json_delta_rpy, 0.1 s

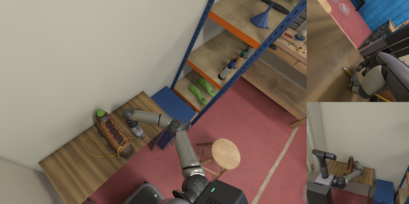R 465 -221 11, 0 0 -100, -100 -3 0, 5, tips 15 27 91, 15 52 92, 6 37 62, -8 34 55. Base. Camera 251 88 1043, 27 -46 -84, -68 -71 17

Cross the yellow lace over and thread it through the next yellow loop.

{"arm": {"position": {"x": -0.3, "y": -0.7, "z": -1.9}, "rotation": {"roll": 0.0, "pitch": 0.0, "yaw": 0.7}}}
